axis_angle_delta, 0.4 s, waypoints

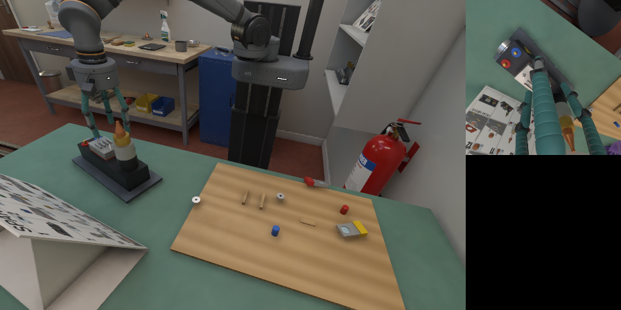R 526 -367 141, -2 -3 -100, -94 33 0, 81. Base. Camera 1008 124 507, -78 -16 -60, -26 96 8

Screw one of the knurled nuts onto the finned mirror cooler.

position: -4.9 7.7 2.3; rotation: 0.10 0.08 0.99 2.4; gripper: 5.6
base: 0.0 0.0 0.0
